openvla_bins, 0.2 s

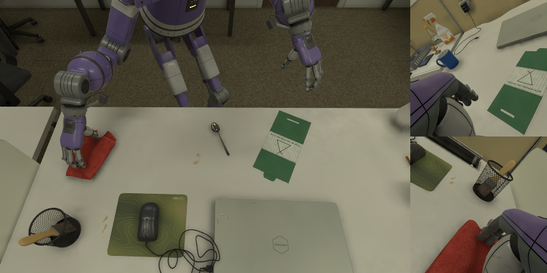R -376 47 776, 1 52 86, -24 83 -50, 88, tips 15 -5 124, 21 98 125, 4 99 125, -12 99 122. L 299 -197 787, 1 51 86, -55 -71 44, 96, tips 15 12 123, 21 -106 124, 4 -106 125, -13 -107 122. Base. Camera 718, -1 -52 -86

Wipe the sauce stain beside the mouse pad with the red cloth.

128 129 130 128 128 128 235 128 128 128 128 128 128 128 128 128 128 128 128 128 128 128 128 128 128 255 128 128 128 128 128 128 128 128 128 128 128 128 128 128 128
